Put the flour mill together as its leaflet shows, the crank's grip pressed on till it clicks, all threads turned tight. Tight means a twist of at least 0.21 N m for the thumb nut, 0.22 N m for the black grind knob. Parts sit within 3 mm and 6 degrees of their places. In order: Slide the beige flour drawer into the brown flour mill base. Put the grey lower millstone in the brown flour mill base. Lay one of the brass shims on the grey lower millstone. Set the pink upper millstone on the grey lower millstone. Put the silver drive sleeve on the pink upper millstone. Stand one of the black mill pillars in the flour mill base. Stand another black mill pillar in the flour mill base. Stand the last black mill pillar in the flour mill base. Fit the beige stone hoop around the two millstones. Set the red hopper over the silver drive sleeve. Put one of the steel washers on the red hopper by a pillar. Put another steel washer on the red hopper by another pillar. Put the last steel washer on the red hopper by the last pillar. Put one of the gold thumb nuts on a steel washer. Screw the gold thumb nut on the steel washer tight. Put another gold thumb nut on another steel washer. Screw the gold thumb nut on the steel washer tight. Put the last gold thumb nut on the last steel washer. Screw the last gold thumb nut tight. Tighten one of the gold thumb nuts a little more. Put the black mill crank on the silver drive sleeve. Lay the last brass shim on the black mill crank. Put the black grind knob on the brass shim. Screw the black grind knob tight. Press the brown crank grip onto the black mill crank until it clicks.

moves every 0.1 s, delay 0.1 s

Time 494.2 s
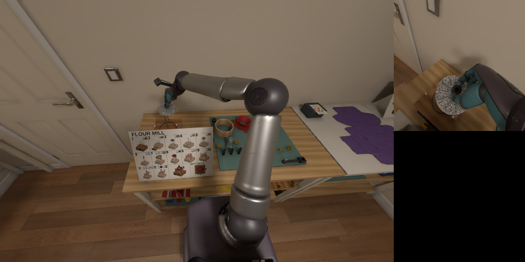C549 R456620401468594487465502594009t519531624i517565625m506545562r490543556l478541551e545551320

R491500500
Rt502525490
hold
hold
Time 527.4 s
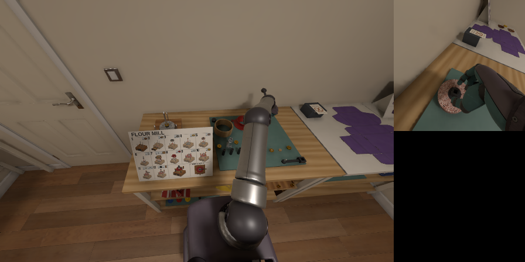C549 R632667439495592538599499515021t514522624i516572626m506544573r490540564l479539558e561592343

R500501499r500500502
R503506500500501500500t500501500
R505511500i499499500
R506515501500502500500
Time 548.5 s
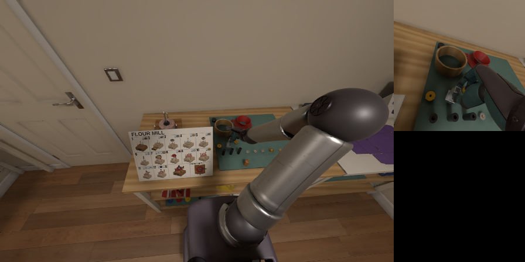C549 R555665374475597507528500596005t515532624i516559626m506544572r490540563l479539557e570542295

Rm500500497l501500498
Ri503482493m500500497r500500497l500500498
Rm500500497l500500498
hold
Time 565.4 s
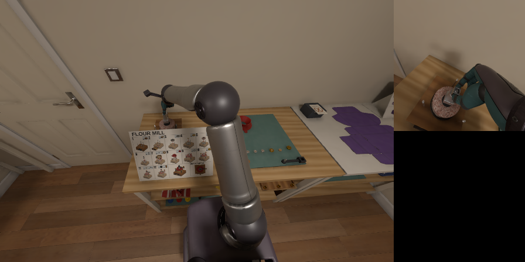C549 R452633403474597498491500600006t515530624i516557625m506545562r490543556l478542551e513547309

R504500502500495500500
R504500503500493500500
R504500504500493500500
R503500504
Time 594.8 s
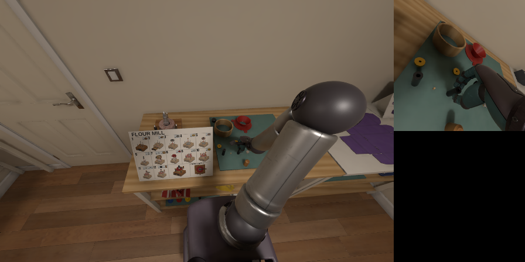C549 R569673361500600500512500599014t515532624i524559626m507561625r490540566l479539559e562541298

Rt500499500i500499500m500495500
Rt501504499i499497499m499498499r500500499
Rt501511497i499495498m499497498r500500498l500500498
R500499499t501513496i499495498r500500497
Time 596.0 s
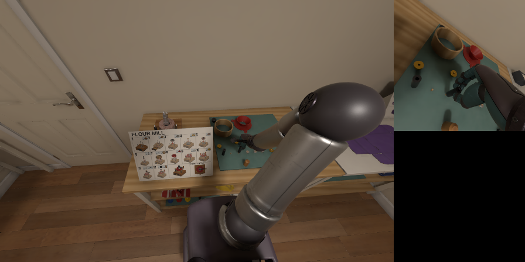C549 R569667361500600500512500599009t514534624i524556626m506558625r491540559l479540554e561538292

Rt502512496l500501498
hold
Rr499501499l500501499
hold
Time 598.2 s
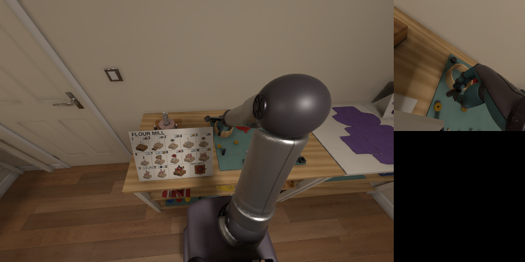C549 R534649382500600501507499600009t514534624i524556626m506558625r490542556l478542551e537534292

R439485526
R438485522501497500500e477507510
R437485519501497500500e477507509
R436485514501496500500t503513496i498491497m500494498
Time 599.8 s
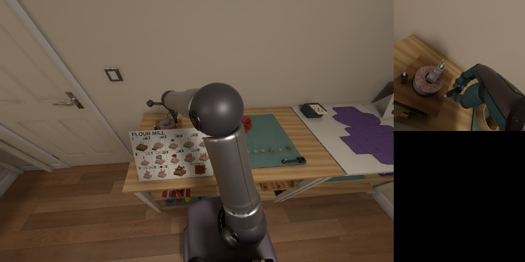C550 R463634394500600503495497600008t515534624i524556626m506558625r490543556l478542551e506540298

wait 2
R502498499
R503498499
hold
R502499499
hold
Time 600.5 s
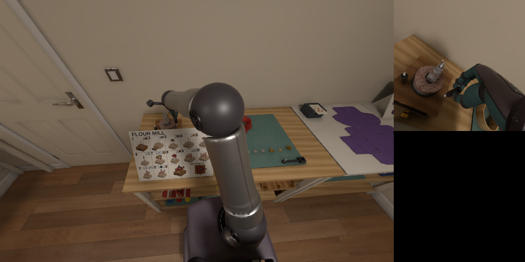C550 R463634394500600503495497600008t515534624i524556626m506558625r490543556l478542551e506540297

Rt502514496m500495498
hold
R501501499
R501503499500500501500
R501505499
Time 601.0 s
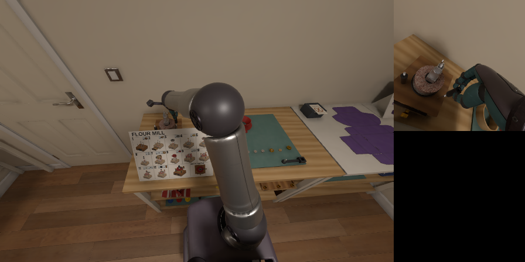C549 R469635394500600503495497600008t514534624i524556626m506558625r490543556l478542551e511541297

R501506498
R501506498500500501500
R501506498
R501505499
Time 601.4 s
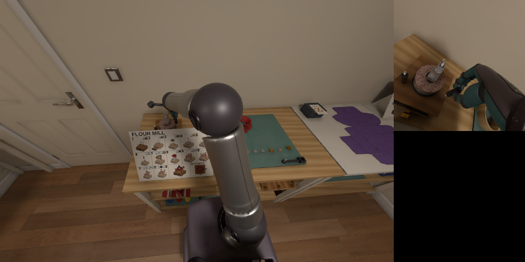C549 R469637393499600503495497600008t514534624i524556626m506558625r490543556l478542551e511541297

R501505499
R501505499
R501505499
R501504499
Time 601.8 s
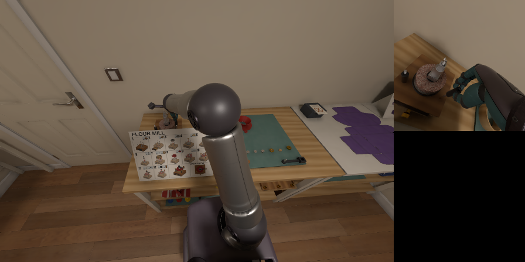C549 R469639393498600503495497600008t514534624i524556626m506558625r490543556l478542551e510542298

hold
R501501499
hold
hold
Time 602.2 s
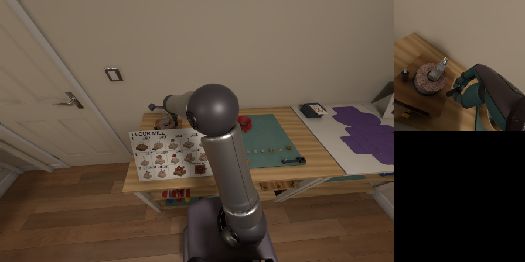C550 R463639394498600503495497600008t514534624i524556626m506558625r490543556l478542551e504541299

hold
R501511499
R501523499
R502535499
R502538500
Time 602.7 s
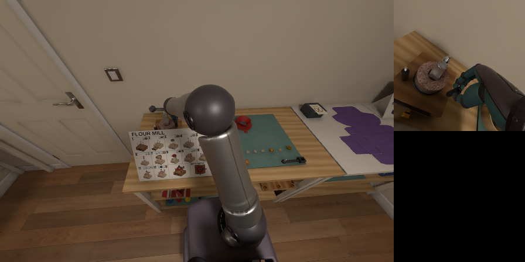C549 R469646394498600503495497600008t514534624i524556626m506558625r490543556l478542551e507544300

R502534499
R501526499
R501517499
R501512499
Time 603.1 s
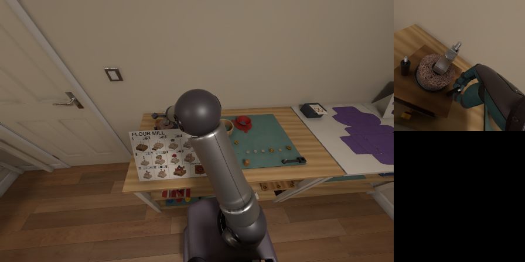C550 R463654394498600503495497600008t514534624i524556626m506558625r490543556l478542551e497546303

hold
hold
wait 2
Rt501507498i499495498m500498499
Rt500499500i500499500m500499500
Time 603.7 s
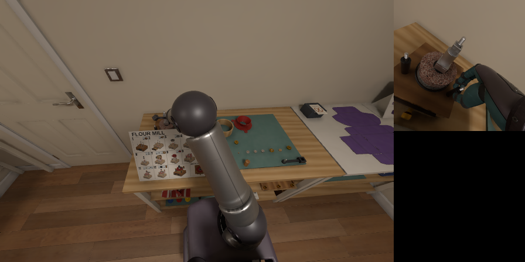C550 R463657394498600503495497600009t514533624i524556626m506558625r490543556l478542551e495548304

Rt500498500i500502500m500502500
Rt500496500i500504500m500504500
Rt500492500i501513500m500510500r500499502l500499501
Rt501492500i499513499m500510500r500498506l501497503
Rt501497500i499508500m500506500r500499504l500498505
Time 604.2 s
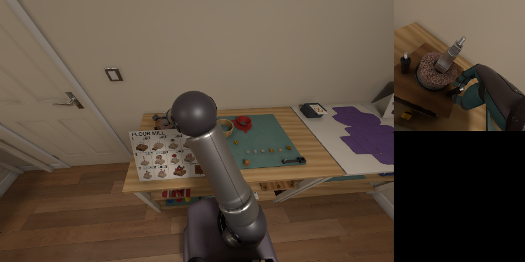C550 R463657394498600503495497600022t514527624i525564626m506565625r490542557l478541552e495548304

Ri499501500r500499503
R505494499t501500500i500500501m500501500r500499505l500500502
R510485500t500499500i500500499l501500502
R524482501i500501500r500500504
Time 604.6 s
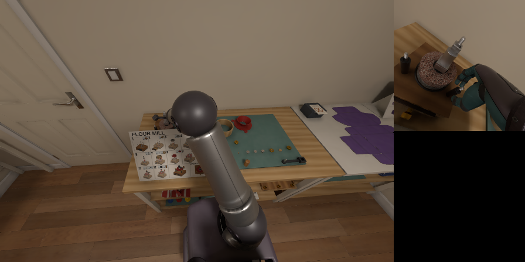C550 R463656394498600503495497600029t515525624i524569626m506569625r490540563l478539556e495548303

R543486502l500500502
R558494503r500500501l500500502
R567499504499500500500
R570501504l500500502
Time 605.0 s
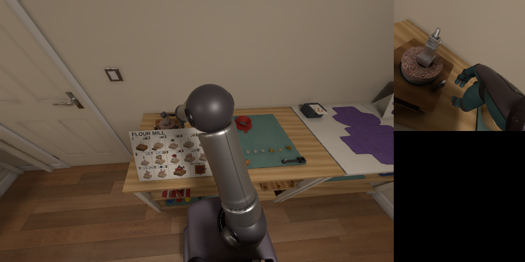C550 R479652395498600503495497600030t515524624i524570626m506569625r490540566l479539559e506543304

R571501504
R571501504
R571501504500500499500
R571501501
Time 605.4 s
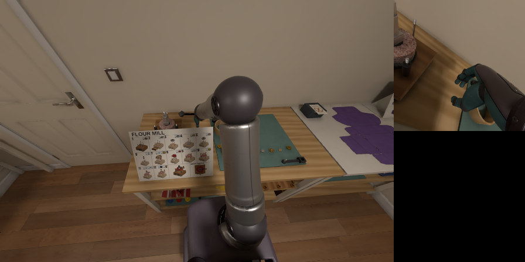C549 R505654396499600502495498600030t515524624i524570626m506569625r490540566l478539560e522542305

R570501495499500499500
R567501484
R561501471
R551501457
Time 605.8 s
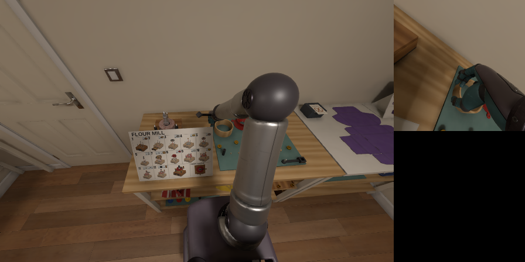C549 R529655393500600501495499600030t515524624i524570626m506569625r490540566l478539560e542540304

R539501445
R529502437
R521502434
R516508437499500499500
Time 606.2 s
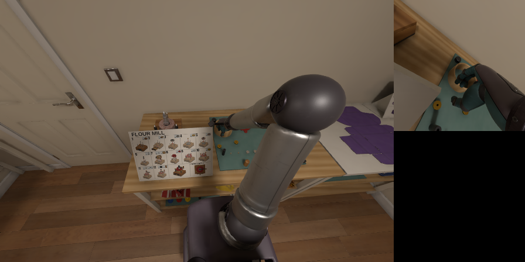C549 R540655377500600501495499600030t515524624i524570626m506569625r490540566l478539560e548536295

R513518445
R509526459
R506529475
R503523487
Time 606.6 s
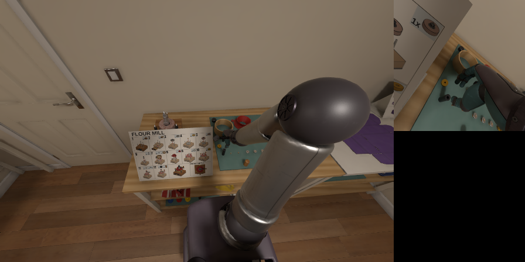C549 R544661361500600501495499600030t515524624i524570626m506569625r490540566l478539560e547533288

R502514495
hold
hold
hold
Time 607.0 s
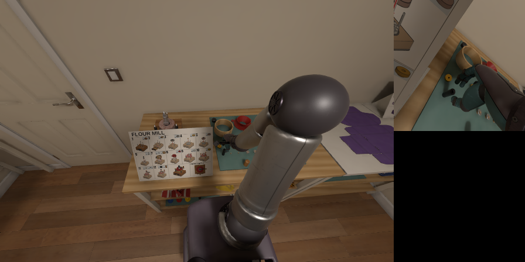C549 R544666359500600500495500600030t515524624i524570626m506569625r490540566l478539560e546535292

hold
hold
hold
R499500499
R498500499
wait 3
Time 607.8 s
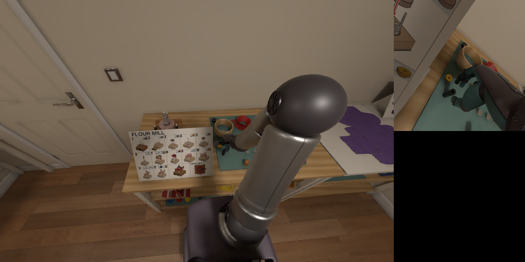C549 R544666359501600500495500600030t515524624i524570626m506569625r490540566l478539560e546535293

hold
R501507499500500501500
R501515499
R502520499
R501519500
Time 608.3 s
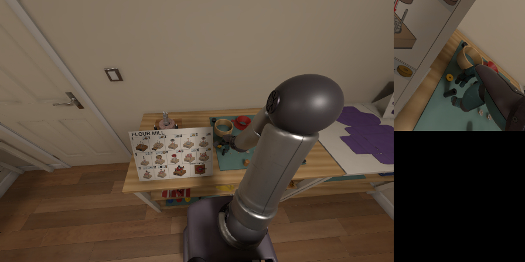C549 R544668359500600500495500600030t515524624i524570626m506569625r490540566l478539560e546536295

R501512499
hold
hold
Rt500505500i500494500m500495500
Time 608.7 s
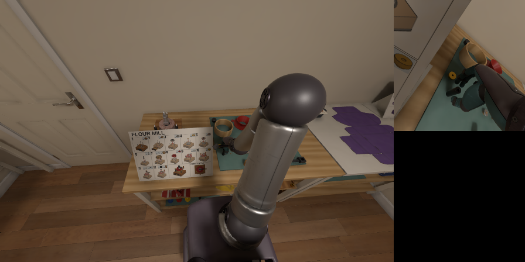C549 R544672359500600500495500600030t515524624i524570626m506569625r490540566l478539560e546538301

R500500499
Rt500505500i500494500m500495500
Rt500504500i500493500m500495500
Rt500504500i500494500m500495500
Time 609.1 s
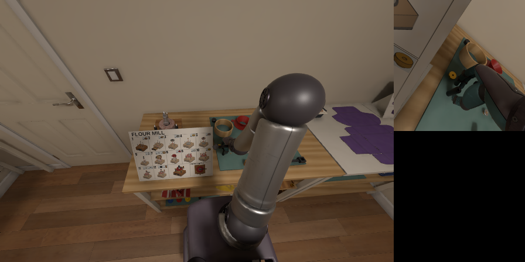C549 R544673359500600500495500600021t515529624i524564626m506565625r490540566l478539560e546539301

Rt500504500i500493499m500495500
Rt500504500i500493499m500495500
Rt500499500i500498500m500495500
Rt500504499i499498499m500499499
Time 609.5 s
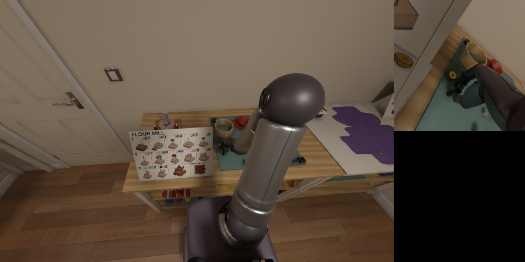C549 R544673359500600500495500600012t515532625i524557626m506559625r490540566l478539560e546539301

Rt501510497i499497498m500498498r500500498l501500498
Rt501515496i499495498m500497498r500500497
Rt501511497i499496499l501500497
R501498499i499495498m500495498r500500497l501500497
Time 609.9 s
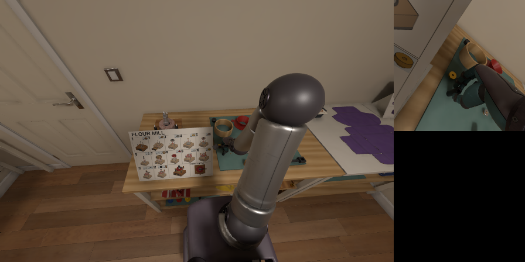C549 R544673359500600500495500600010t515533624i524557625m506559625r490540564l479539558e546539301

R500494499r500500497
R500488499i499494498l500500498
R500485499r500500497l500500498
R501484499
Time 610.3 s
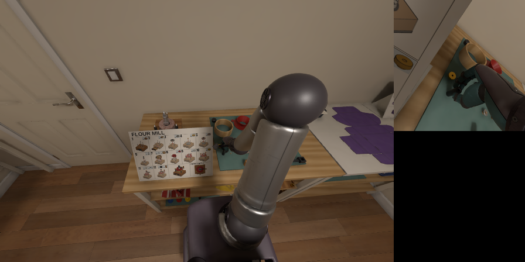C549 R544671359500600500495500600010t515534624i524557625m507559625r491540561l479539555e546538299

R501488499r499501497l500501498
hold
hold
Rt502509497r500501499l500501498
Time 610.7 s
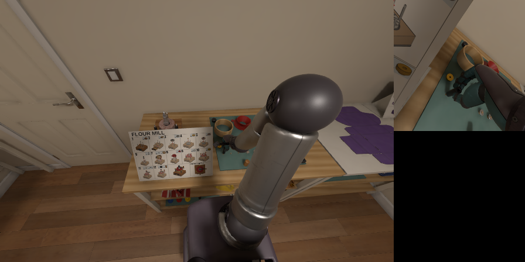C549 R544667359500600500495500600009t515534624i524557625m507559625r490540558l479540553e546536295

hold
hold
R497488506500498500500r500501499l500501499
R492477514500497500500
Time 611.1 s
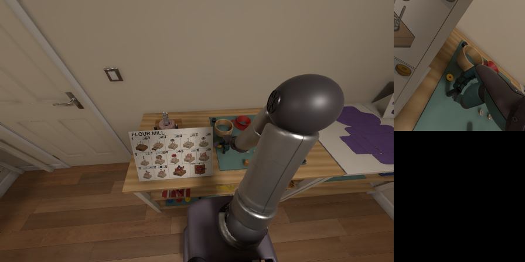C549 R544667359500600500495500600010t515533624i524557625m507559625r490541557l478541551e547536294

R483472530500494500500
R475474544500492500500
R468478554500490500500
R464480558501489500500
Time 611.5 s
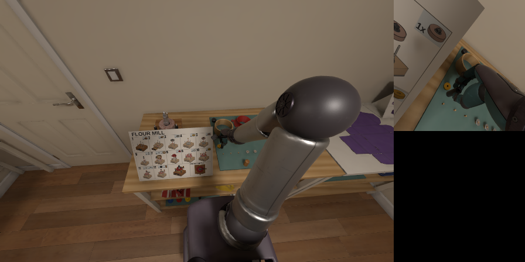C549 R538659369500600500488500599010t515533624i524557625m507559625r490542556l478542551e551536293

R460481556501489500500
R456480553501488500500
R450480547501488500500e510517530
R446479542501488500500e506517530
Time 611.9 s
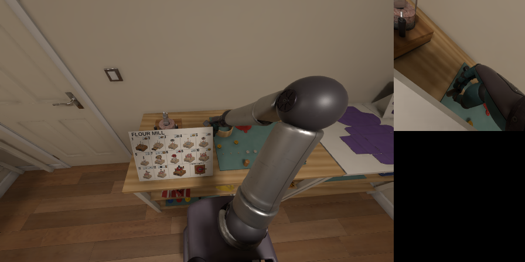C549 R527654385500600500478500597010t515533624i524557625m507559625r490542556l478542551e554539299

R442479536501488500500e499517529
R439479531501488500500e492516528
R436480527500488501500e488516528
R435480524500488501500e485517529
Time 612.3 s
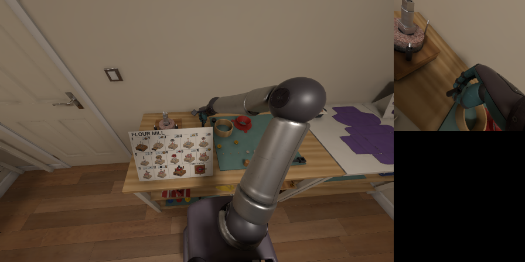C549 R506647399501600501463500593010t515533624i524557625m507559625r490542556l478542551e553546311

R435480524500488500500e484519530
R435480524501488500500
R435480524501488500500
R435480524501488501500
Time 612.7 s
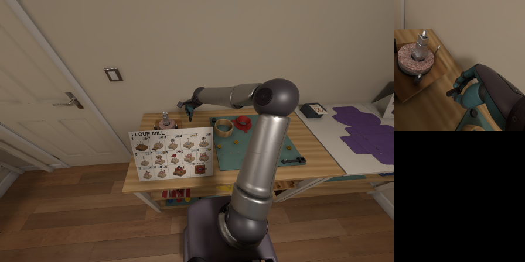C549 R488641406500600500452500588010t515533624i524557625m507559625r490542556l478542551e549550318

R435480523501488501500
R435480523501488501500
R438482523501488500500
R442485521500489500500
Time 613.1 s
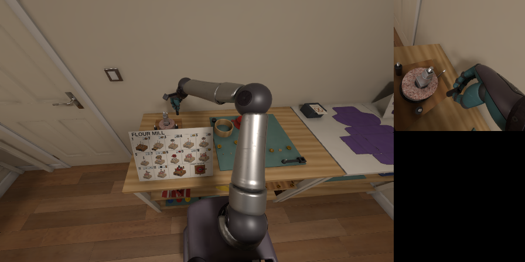C549 R466635414500600501441499580010t515533624i524557625m507559625r490542556l478542551e541559328

R457497516500492500500
R472507510500495500500
R487510504
hold
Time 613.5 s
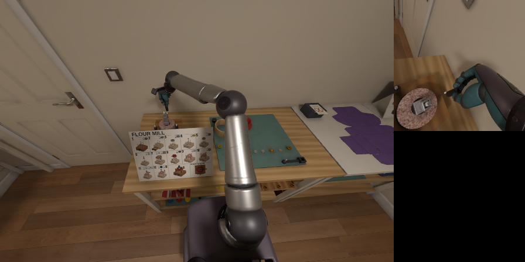C550 R444632420500600500432500573010t515533624i524557625m507559625r490542556l478542551e524569336

R500502500501500501500
R501500499
hold
hold
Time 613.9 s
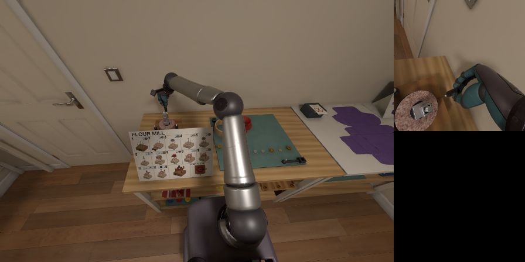C549 R449635421500600501432499573010t515533624i524557625m507559625r490542556l478542551e528571336

R502500499
R503502500
R504504500
R503505500501500501500
R503505499
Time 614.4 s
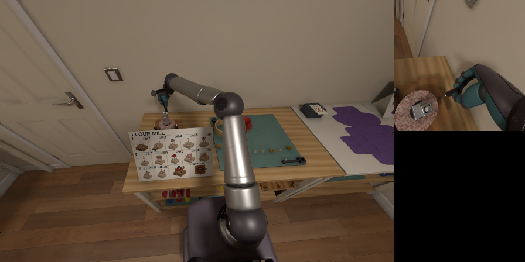C549 R449636421500600501432499573010t515533624i524557625m507559625r490542556l478542551e529571337

R502505499t503509497r500501500
R502505499
R501505499
R501505499
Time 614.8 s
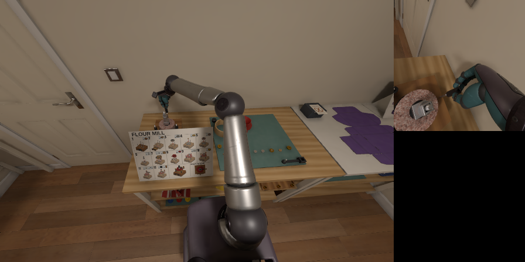C549 R449638421499600502432498573010t516533624i524557625m507559625r490543556l478542551e529571337

R501505499
R501504499
Rt501510498m499495498
hold
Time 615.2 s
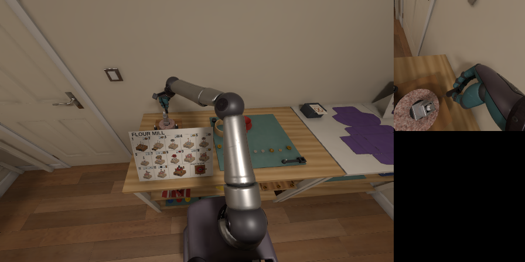C549 R449640421499600502432498573010t517533624i524557625m506559625r490543556l478542551e529572337

Rt501511497
Ri498494498
hold
hold
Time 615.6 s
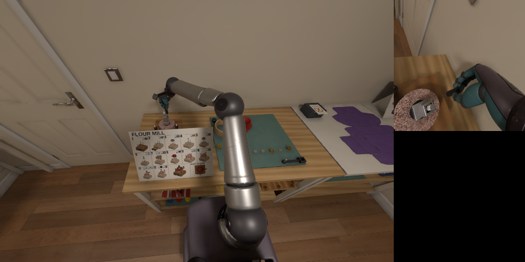C549 R449640421499600502432498573009t516534624i524557626m506558625r490543556l478542551e529572337

hold
R502499499
R503498498t500509498m500497498
hold
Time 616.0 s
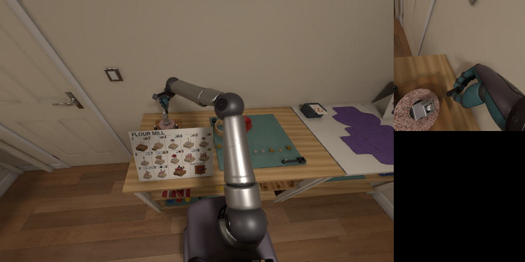C549 R449640421499600502432498573009t516534624i524557626m506558625r490543556l478542551e529572337

hold
R501499499
hold
hold
R501511499
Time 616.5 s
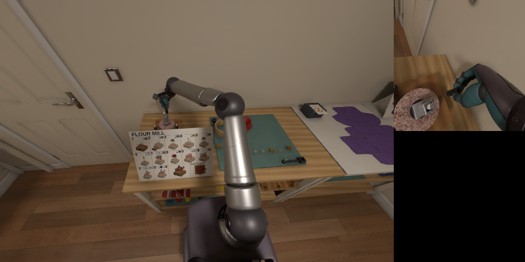C549 R450640421499600502432498573009t515534624i524557626m506558625r490543556l478542551e530572337

R501523499e501513508
R500535499e500517509
R500538499
R500534499
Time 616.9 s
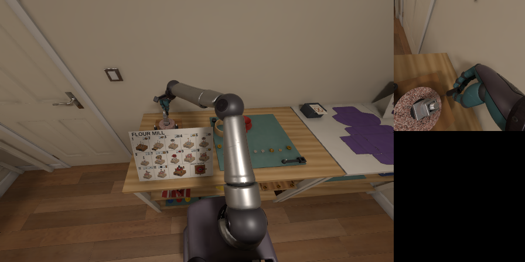C549 R450648421499600502432498573009t515534624i524557626m506558625r490543556l478542551e530576339

R500527499
R501519499
R501512499
R501507499
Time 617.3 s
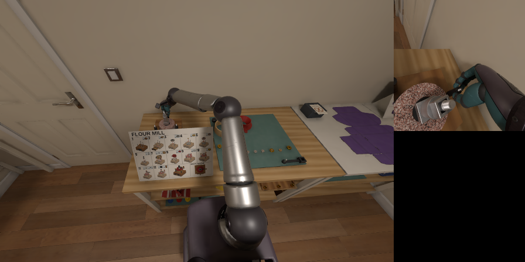C549 R449656421499600502432498573009t515534624i524557626m506558625r490543556l478542551e529578340

hold
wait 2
Rt501507498i499495498m500497499
Rt500502500i500498500m500499500
Rt500499500i500501500m500501500
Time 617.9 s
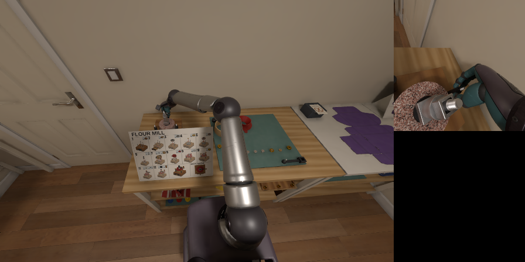C549 R449658421499600502432498573009t515533624i524557625m505558625r490543556l478542551e529579341

Rt500497500i500503500m500503500
Rt500495500i500505500m500505500
Rt500492499i500512499m500510500r500499502l500498504
Rt500495500i500509500m501507501r500498506l500499503
